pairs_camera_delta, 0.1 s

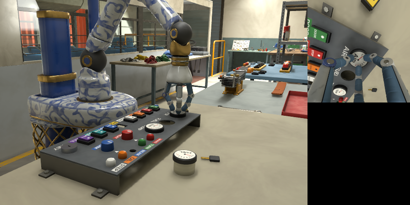R 85 19 942, -1 97 24, 84 14 -52, 27, tips 0 -21 146, 19 11 146, -19 11 146. Base. Camera 322, 1 -97 -24

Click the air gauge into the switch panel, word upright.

position x=+0 y=+15 z=+4 grip=-8 thumb thumb_x=+0 thumb_y=+4 thumb_z=-1 index index_x=-4 index_y=-3 index_z=-2 middle middle_x=+5 middle_y=-3 middle_z=-2 | base forward=+0 left=+0 turn_left=+0.0
